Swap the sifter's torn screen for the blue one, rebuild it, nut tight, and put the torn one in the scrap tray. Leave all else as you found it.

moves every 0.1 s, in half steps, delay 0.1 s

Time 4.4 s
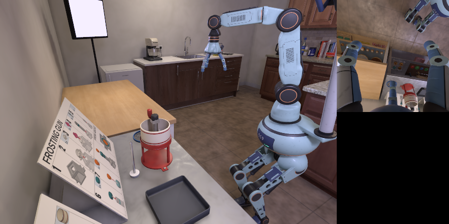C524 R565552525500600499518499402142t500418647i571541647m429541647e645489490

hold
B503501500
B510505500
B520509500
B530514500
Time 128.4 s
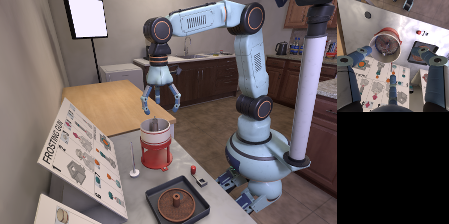C524 R494561395500600500513500401093t500441647i545526647m455526647e571491433

R587506442500568500500t500508500i490494500m510494500
R585520443500568500500t500508500i490494500m510494500
R580540447497568499500t500508500i489494500m511494500
R567562456497568499500t500512500i489494500m511494500
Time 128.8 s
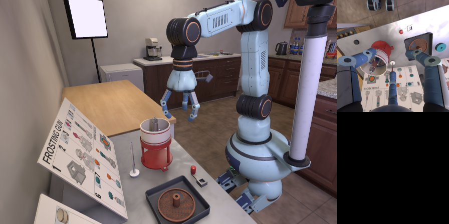C524 R513564383499600501463500407069t500451647i534519647m466520647e580489436

R548582468497568499500t500512500i495497500m505497500
R529596480497568499500t500512500i496498500m504498500
R515604490497568499500t500505500
R505604496498568501500t500503499i492496498m507496498
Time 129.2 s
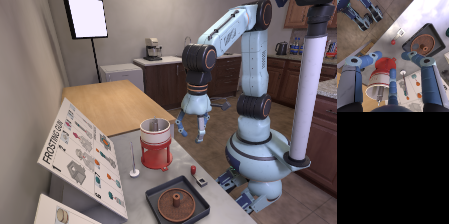C524 R522582377500600500422500437048t500466647i526515647m474515647e580489436

R502602499498568501500t500505500i499499500m501499500
R500586500498568501500t500504499i496497498m505497498
R500560500498568501500t500509498i491495497m509495497
R501534502500552500500t500502500i502501500m498501500
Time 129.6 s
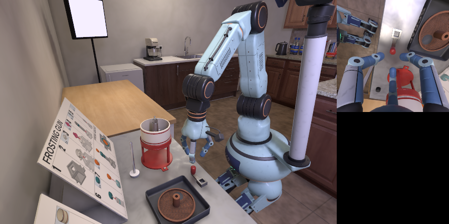C524 R522601377500600500403500478039t500470646i523513646m477513646e573491430

R501514502500524500500t500500501
Ri507504502m493504502
hold
hold
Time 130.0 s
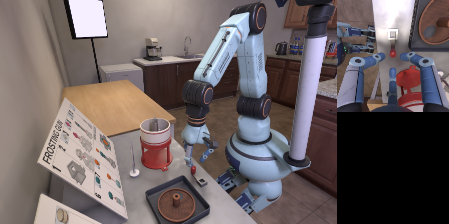C524 R523605377500600500400500501040t500472646i524514646m476514646e571492428

R500512500
R500526500
R500538500
R500542500
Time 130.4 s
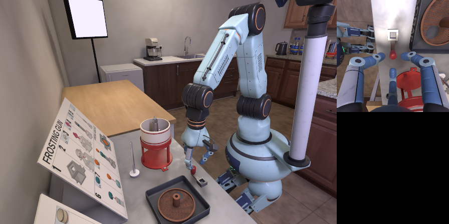C524 R523609377500600500400500501041t500471646i525514646m475514646e570492427

R500536500
R501528502
R500514500
R500504500
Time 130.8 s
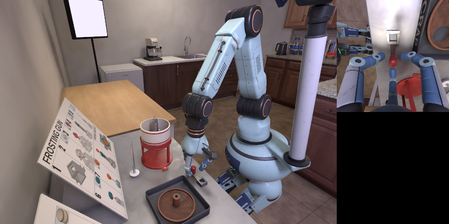C524 R523616377500600500400500501041t500471646i525514646m475514646e567494424

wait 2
Rt500505500i496498500m504498500
hold
Rt500505500i496498500m504498500
Rt500505500i496498500m504498500
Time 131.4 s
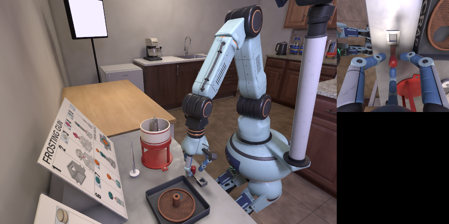C524 R523616377500600500400500501038t500474647i523514646m477514646e566494423

Rt500505500i496498500m504498500
Rt500505500i496498500m504498500
Rt500505500i496497500m504497500
Rt500505500i496497500m504497500
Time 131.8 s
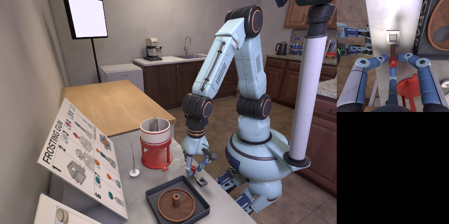C524 R523616377500600500400500501027t500480646i519511646m481511646e566494423

Rt500505500i496497500m504497500
Rt500505500i496498500m504498500
Rt500499500i500500499m504498500
Rt500506497i492495496m508496496
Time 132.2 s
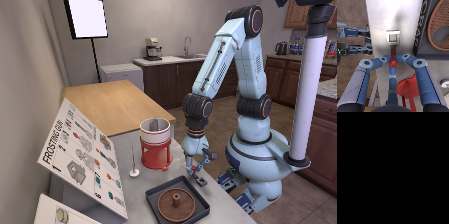C524 R523616377500600500400500501017t500485647i515509647m485508647e566494423

Rt500513493i484490491m515491491
hold
R500490500
R500472500
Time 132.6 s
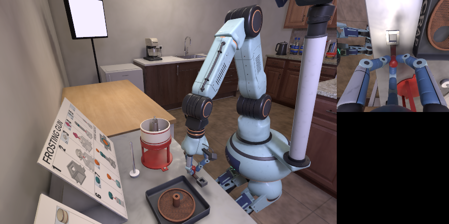C524 R523616377500600500400500501014t500486646i514508646m487507646e566494423

R500446500
R500420500500498500500
R498402501500496500500i484491490m514492491
R498392501t500514493i482490489m516491490
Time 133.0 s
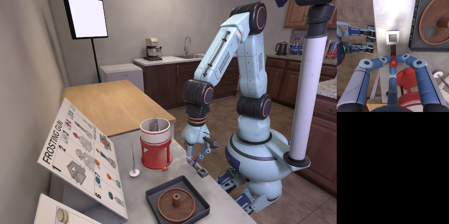C524 R523603377500600500400500500014t500486646i514508646m487507646e572492428

R494386502500498500500t500516491i480489487m518490488
R490384506500496500500t500517491i479488487m519489488
R480388514
R469394525501498497500
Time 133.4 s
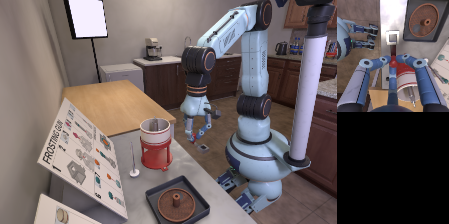C524 R521578378499600499400499497014t500486646i514508646m487507646e580489436

R453406538501498497500
R436426549502496499500
R423448561
R415470568502498499500
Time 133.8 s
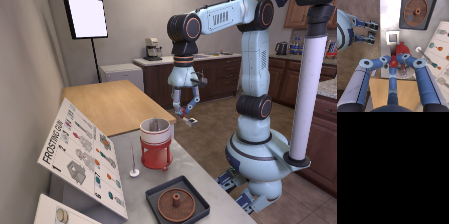C524 R512561385500600499400500495014t500487646i514508646m487507646e581488437

R410488572502496499500
R408498571
R408506571501498502500
R413514569501496502500
